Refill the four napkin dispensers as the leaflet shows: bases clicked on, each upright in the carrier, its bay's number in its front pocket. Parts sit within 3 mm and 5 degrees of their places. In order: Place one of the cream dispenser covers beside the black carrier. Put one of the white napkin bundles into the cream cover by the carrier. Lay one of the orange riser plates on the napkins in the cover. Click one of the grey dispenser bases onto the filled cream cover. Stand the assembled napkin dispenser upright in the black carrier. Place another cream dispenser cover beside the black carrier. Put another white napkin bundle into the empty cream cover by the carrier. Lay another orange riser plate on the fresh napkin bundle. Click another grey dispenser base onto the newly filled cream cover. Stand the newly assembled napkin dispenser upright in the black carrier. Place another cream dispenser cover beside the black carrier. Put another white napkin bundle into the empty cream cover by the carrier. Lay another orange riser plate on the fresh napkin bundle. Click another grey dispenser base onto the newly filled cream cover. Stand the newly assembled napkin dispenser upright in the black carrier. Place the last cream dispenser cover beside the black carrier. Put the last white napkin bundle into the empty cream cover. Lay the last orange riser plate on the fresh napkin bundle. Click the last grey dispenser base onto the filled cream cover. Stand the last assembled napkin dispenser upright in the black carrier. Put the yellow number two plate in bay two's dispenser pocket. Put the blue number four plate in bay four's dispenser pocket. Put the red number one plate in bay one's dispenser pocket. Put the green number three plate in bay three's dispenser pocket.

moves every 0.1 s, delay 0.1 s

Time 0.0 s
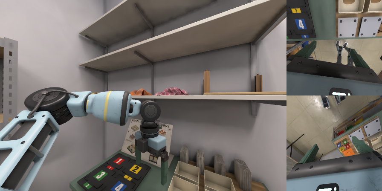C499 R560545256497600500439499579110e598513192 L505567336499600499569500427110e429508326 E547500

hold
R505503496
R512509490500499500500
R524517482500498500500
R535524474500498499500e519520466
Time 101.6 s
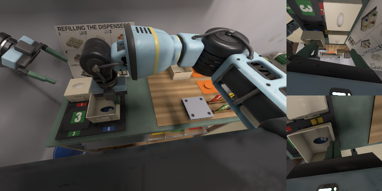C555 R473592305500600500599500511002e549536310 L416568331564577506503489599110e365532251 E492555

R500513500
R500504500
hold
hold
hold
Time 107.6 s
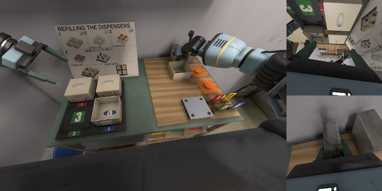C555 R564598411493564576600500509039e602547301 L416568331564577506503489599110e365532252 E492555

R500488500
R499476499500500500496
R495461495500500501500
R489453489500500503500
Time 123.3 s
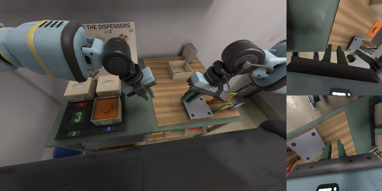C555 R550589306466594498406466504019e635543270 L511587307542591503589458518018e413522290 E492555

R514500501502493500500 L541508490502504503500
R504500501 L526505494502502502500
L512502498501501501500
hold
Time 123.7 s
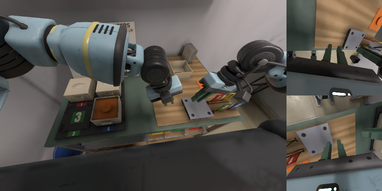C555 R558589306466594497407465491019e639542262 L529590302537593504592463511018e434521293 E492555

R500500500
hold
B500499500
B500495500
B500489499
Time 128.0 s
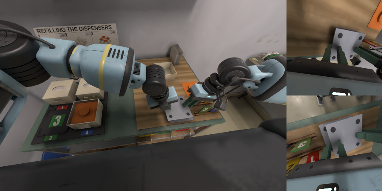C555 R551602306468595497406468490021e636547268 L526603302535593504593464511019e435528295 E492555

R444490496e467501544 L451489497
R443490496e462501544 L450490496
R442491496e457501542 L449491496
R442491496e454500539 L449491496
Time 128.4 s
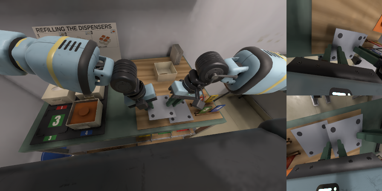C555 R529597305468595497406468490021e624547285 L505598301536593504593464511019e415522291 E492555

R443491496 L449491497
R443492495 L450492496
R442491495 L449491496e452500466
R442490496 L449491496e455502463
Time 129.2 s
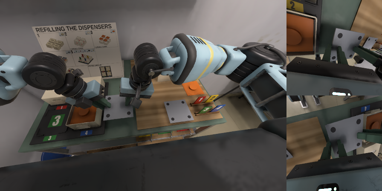C555 R484590303468595497406468490021e580545309 L459591299536593504593464511019e375523263 E492555

R442491495 L449492496
R443491496 L450492497
R444491496 L450492497e482508458
R450495496 L456496497
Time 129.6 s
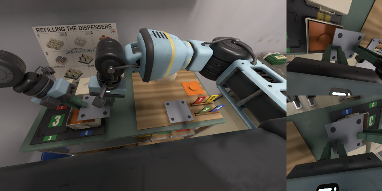C555 R461587302468595497406468490021e557542311 L436587298536593503592464511019e362528245 E492555

R457500496 L464501497
R472508497 L478509498
R485513499 L491514499
R493511499 L500511500
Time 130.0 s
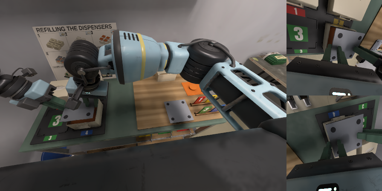C555 R447589302468595497406468490021e541542308 L423589298536593503592463511019e358532233 E492555

hold
hold
hold
hold
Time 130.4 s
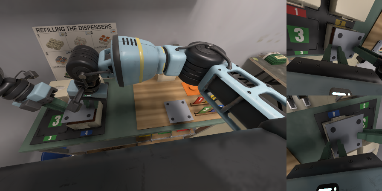C555 R446591302468595497406468490021e540544308 L422591297536593503593464511019e358533233 E492555

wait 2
R496504498497500503500 L502503499497500500500
R495508497494500504500 L502507498495500501500
R496509498 L503508498
R497506499 L503506500499500499500
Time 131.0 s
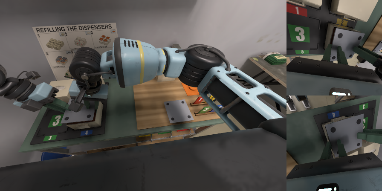C555 R446593301466594493406466491021e541546308 L422592297534594500593466513019e358532234 E492555

R498502500 L505503501
R499500502 L506502503
R499501502501500500500 L506503503502500497500
R498502501503500499500 L504504501503500496500
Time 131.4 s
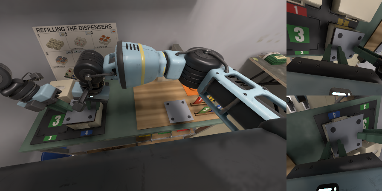C555 R446595302466594492407465492021e542547308 L422594298534594499593466513019e359532236 E492555

R496502498504500499500 L502505498504500496500
R496501498503500499500 L501505498503500497500
R500501499501499501500 L498503497502500499500
R504502501501499503500 L494501497501500501500
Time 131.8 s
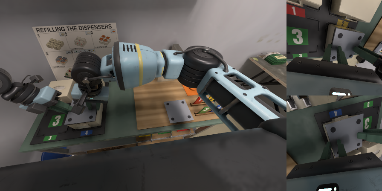C555 R446596302469595496405469490021e540546308 L422596298537593503592462512019e358534233 E492555

R505506502500500503500 L495504498
R502509500 L498508499
R500509500 L499509500
R500508500 L499508500
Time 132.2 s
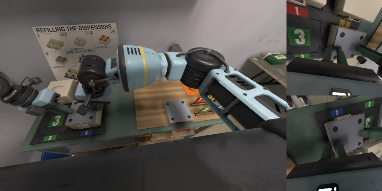C555 R447598302466594496407466490019e543548308 L420598297537593504592463511018e357535231 E492555

R500508500
R500506500 L499506501
R502498498500500497500 L500498501
R507488495501500495540 L502487504499500499540
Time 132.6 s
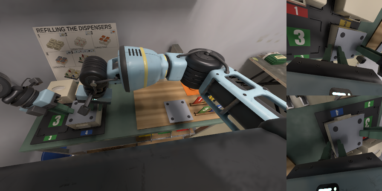C555 R447598302465593496407465490020e543548309 L420598297537593504592462511019e357536231 E492555

R521483485502500490540 L508473514501500495540e502490509
R535484474502500484540e501484501 L514464525502500491540e505486516
R543489469502500481529e499475500 L520462535502500486530
R543495469502500481500 L523465540502500483500
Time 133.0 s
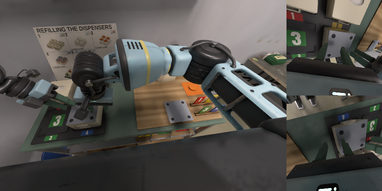C555 R456592296478598498403478489051e544543309 L424589303544590505589456511049e358532235 E492555

R532498478502500485500 L523465542503500483500
R518505487501500491500 L521470537502500484500
R507504495 L516476528502500488500
L510485518502500492500
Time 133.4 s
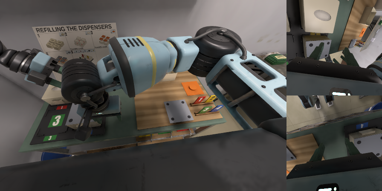C555 R469591286498600501401498489065e543535308 L433574319564576507576436510065e363530246 E492555

R501501500500500499500 L505493508501500496500
hold
L500500500
hold
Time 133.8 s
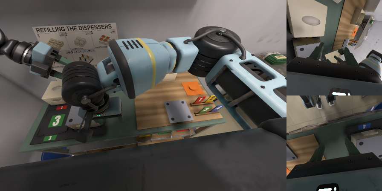C555 R469592285500600501401500489065e543535308 L436570324570571507571430509065e364530250 E492555

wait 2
B500502500
B500507500
B500513500
R498500499 B500520500
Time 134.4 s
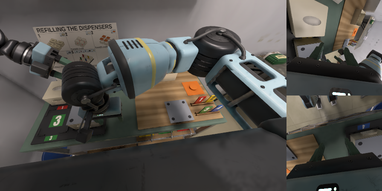C555 R469592285500600501401500489065e543535308 L436570324569572507571430509065e364530250 E492555

B501526500
B501531500
B501533500
B500534500
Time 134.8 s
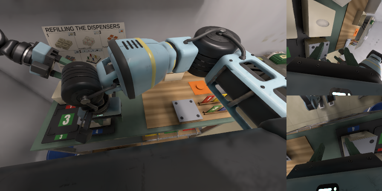C555 R469592285500600501401500489065e544535308 L436570324570571507571430509065e366530250 E492555

B500533500
B500531500
B501527500
B501522500
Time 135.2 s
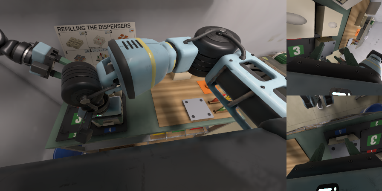C555 R469592285500600501401500489065e544535308 L436570324570571508571430509065e366530250 E492555

B500516500
B500509500
hold
hold
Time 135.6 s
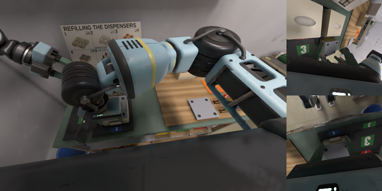C555 R469592285500600501401500489065e543535308 L436570324570571507571430509065e365530250 E492555

R501500501
hold
hold
hold
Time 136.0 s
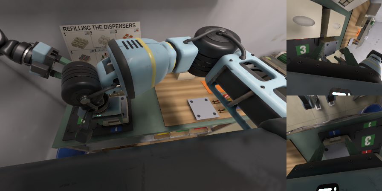C555 R469592285500600501401500489065e543535308 L436570324570571507571430509065e364530250 E492555

hold
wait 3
R500511500
R499522500
R499525501
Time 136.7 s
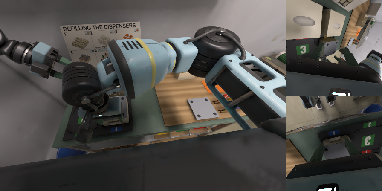C555 R469594285500600501401500489065e543536308 L436570324570571507571430509065e364530250 E492555

R499521501
R500514502
R500508502500500500465
R500503502
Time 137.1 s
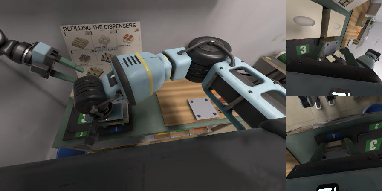C555 R469603286500600501401500489065e542541308 L436570324570571507571430509065e364530250 E492555

hold
hold
R500498500
R500489500
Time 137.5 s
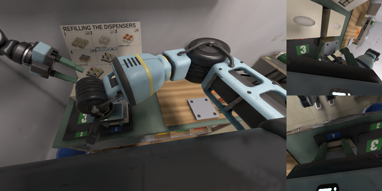C555 R469604286500600501401500489047e542542308 L436570324570571507571430509065e364530250 E492555

R500477500500500501500
R501461502500500504500
R503450504499500509500
R507452508498500518500
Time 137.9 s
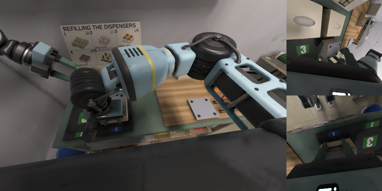C555 R469594286498600500401498489047e544537309 L436570324570571507571430509065e364530250 E492555

R511459512496500528500
R515467516495500536500
R518472518495500541500
R519474519494500543500e588548481
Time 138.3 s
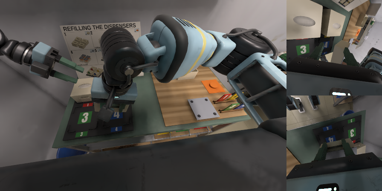C555 R474576291460592496409460490047e569539311 L436570324570571508571430509065e364530250 E492555

R519472518494500543500e579551469 L502499499
R520471519494500543500e568550461 L509496496500500497500
R522471519494500542500 L520492492501500492500
R522473518494500539500 L533488486502500488500
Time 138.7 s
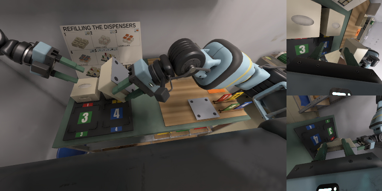C555 R482564299414549490451413494047e603560298 L438569323571570508570429509065e364530250 E492555

R520474517495501536500 L543482482502500484500
R516480514496501529500 L549479479502500481500
R512486511497500521500 L553478478503500480500e500508501
R506491506498500513500 L554477477503500480500e501513504
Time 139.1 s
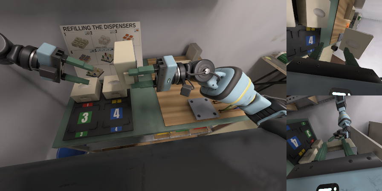C555 R491554306401500490500400500047e612581282 L455562316584553509553415507065e363533248 E492555

L551479478503500481500e503523508
L540482483502500484500e504525509
L527488488501500488500e504521508
L515494494501500493500e502514505
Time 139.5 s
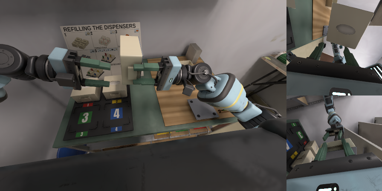C555 R493553307401489490511401501047e610588279 L476554307595529511529404504065e364541251 E492555

L506497497
hold
R500499500501500501500
hold
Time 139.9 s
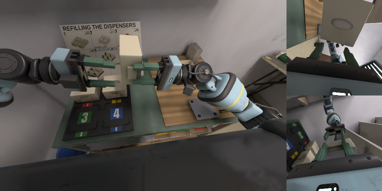C555 R493552307401489490511401502047e610587279 L480551304597523511523403503065e365543252 E492555

hold
hold
L512500500501500495500
L523500500501500490500e510524514
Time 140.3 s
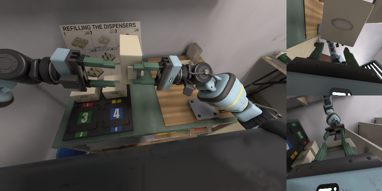C555 R493552307401488490512401501047e610588279 L480551305597523511523403503065e365544252 E492555

L527501501501500492500
L522501502501500496500
L515501502
L508501503
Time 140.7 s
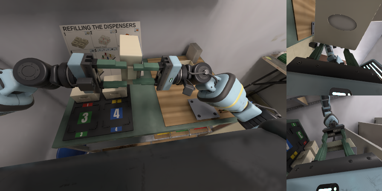C555 R493552307401488490512401501047e610588279 L490552305599513511513401502065e369551258 E492555

L503500503
hold
hold
L500500500500500500465
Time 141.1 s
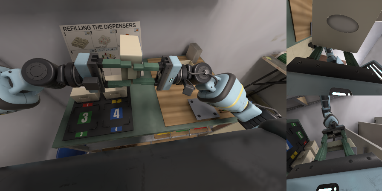C555 R493552307401488490512401501047e610588279 L492552306599512511512401502065e371551261 E492555

hold
hold
R500499499
hold
